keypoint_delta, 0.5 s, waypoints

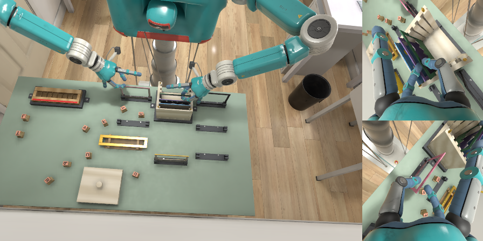R -171 827 510, 58 82 -2, -4 0 -100, 13, tips 0 -13 123, 96 0 109, 0 13 123, -96 0 109. L 79 821 455, -62 78 -1, 2 3 100, 1, tips 0 7 122, 86 0 117, 0 -8 123, -86 0 117. Base. Camera 957, 8 92 38, 100 -8 0

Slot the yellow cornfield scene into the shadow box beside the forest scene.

R500500500500500505500500496t500501500i500500500m500500499r500500500 L501472428500499511499498490t500505501i509500493m500495500r491500493 B500500500
